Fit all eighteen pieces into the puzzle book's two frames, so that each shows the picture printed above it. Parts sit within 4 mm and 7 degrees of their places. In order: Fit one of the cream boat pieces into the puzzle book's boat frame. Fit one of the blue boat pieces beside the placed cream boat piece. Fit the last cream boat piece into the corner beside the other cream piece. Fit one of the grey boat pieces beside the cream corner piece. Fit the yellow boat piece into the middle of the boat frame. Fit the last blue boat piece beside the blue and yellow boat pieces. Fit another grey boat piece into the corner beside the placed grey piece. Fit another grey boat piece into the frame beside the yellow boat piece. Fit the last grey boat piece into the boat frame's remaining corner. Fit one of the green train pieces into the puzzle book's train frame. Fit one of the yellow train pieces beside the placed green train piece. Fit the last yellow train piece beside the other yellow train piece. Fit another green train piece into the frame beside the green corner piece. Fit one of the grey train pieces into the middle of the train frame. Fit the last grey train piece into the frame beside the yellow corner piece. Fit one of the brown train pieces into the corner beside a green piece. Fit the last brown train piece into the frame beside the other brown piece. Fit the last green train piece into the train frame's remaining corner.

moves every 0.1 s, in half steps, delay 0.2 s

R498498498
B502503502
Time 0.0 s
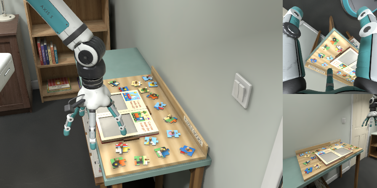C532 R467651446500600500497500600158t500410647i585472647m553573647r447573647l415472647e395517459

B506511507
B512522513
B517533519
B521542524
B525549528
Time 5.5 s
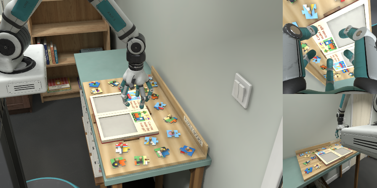C532 R497681531499600500453500588072t500449647i539487647m524533647r476533647l461488647e429543532

R508512489502492498500t500511499i489504499m493491499r507491499l511503499
R506514489500492500500t500511499i489504499m493491499r507491499l511503499
R506514489500492500500t500511500i489504500m493491500r507491500l511504500
R508512489500492500500t500511500i495501500m497496500r503496500l505502500
R508512489500492500500t500511500i495501500m497496500r503496500l505502500
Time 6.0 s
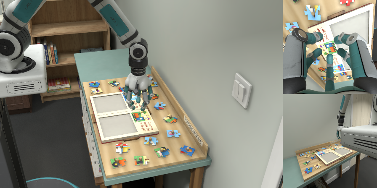C532 R500685528500600500446500584038t500466646i523493647m514519647r486519647l477492647e432546530

R507512491500492500500t500511500
R507512491500492498500t500503498i493502497m496494497r504494497l507502497
R506512489500492498500t500511494i481506489m489484489r511484489l519506489
R506512489500492500500t500502500i500500501m501500500r499500500l500500501
R508512489500492500500t500503500i497501499m498497499r502497499l503501499
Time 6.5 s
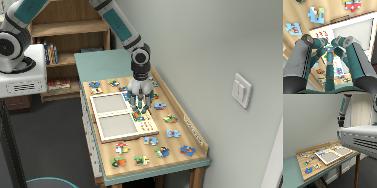C532 R502689525500600500440500580014t500480644i512496643m507510643r493510643l488496643e436549529

R506512489500492500500t500509496i488505492m492489492r508489492l512505492
R506512489500492500500t500498501i506499502m503505502r497504502l495499502
R509512490500492498500t500497503m505507504r495507504
R507514491500492498500
R507512491500492500500i504499502
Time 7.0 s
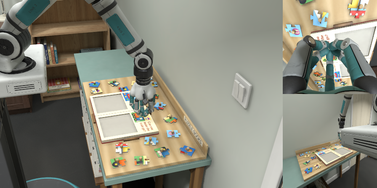C532 R505693522500600500434500575015t500482645i514495645m509512645r491512645l487495645e439552528

R506512489500492500500
R506512489500492500500
R506512489500492500500
R509512490500492500500
R509512490500492500500
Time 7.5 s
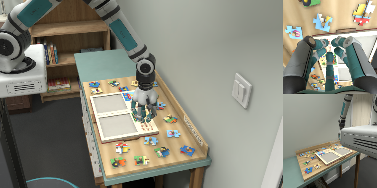C532 R507697520500600500428500570021t500481647i518494646m511515647r489515647l483495646e443556526

R506512489500492500500
R506512489500492498500
R507512491500492498500
R507512491500492500500
R507512491500492500500
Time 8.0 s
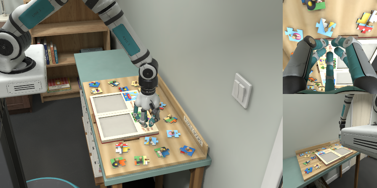C532 R510701517500600500423500564021t500481647i518494646m511515647r489515647l483495646e446559525

R506514489500492500500
R508512489500490500500
R507512491500492500500
R505510491500494498500
R505508491500494498500
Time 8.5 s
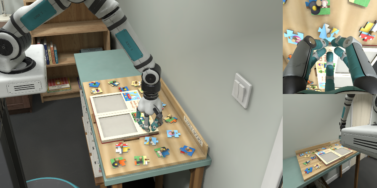C532 R512705514499600500418499557021t500481647i518494646m511515647r489515647l483495646e449563523

R503506493500496500500
R502504498500496500500
hold
hold
hold
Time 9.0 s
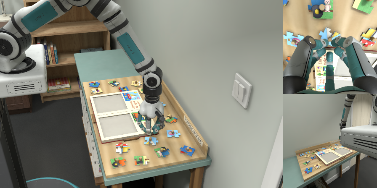C532 R513707513500600500416500554021t500481647i518494647m511515647r489515647l483495646e450565522

hold
hold
R498496498
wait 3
R498512500
R498526500
R498536500
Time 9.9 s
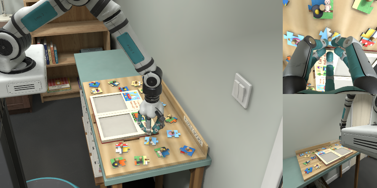C532 R513707513500600500416500554021t500481647i518494646m511515647r489515647l483495646e450565522

R500540500
R498534500
R498522498t500502500i499501500m499499500r501499500l501500500
R498510498t500505500i495502500m497496500r503496500l504501500
R498506500t500505500
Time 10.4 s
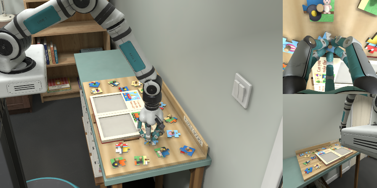C532 R513716513500600500416500554021t500482647i518494647m511515647r489515647l483495646e454571522

Rt500505500i495501500m497496500r503496500l504501500
Rt500505500i495501500m497496500r503496500l504502500
Rt500505500i495501500m497496500r503496500l504502500
Rt500500499m499499500r501499500l505502500
Ri499500499m500500499l504501500
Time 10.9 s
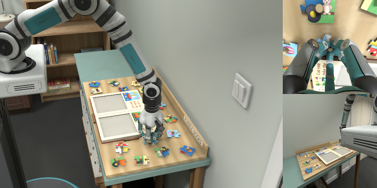C532 R513718513500600500416500554009t500488647i512496647m508511648r492511648l488496647e454572522

R498496498t500509495i489504493m493490493r507490493l510503494
R498480498t500516491i480507486m487482486r513482486l519506486
R498460500t500520488i473509480m483477480r517477480l525508479
R496448503500502500500i474508481m484478481l524507481
R495448507500504500500
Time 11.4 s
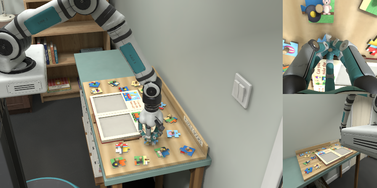C532 R513715513500600500416500554006t500490646i511497647m507509647r493509647l490497647e453569522

R487468520500510500500m484478481r516478481
R476488540500518500500
R464498565500530500500
R455498586500540500500l523507483
R449498595502544500500
